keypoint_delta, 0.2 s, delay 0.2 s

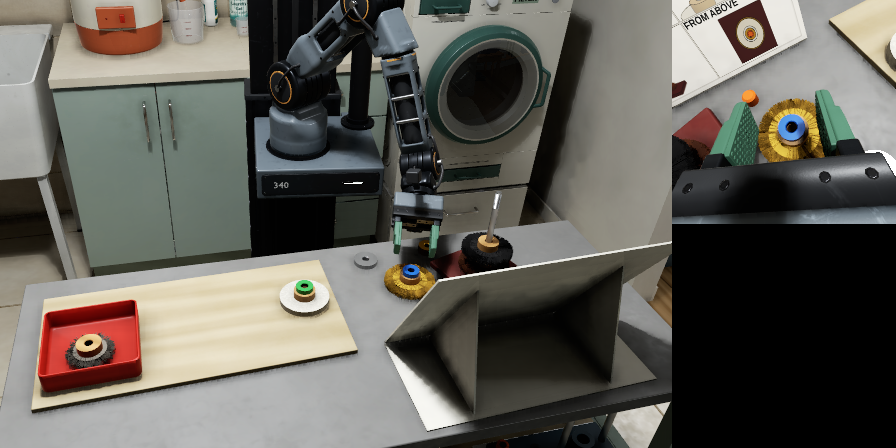R 181 728 996, -10 43 -90, -99 -1 10, 56. Camera 814, 2 57 82, 100 -4 0

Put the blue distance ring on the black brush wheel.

R500507499497498499498499500
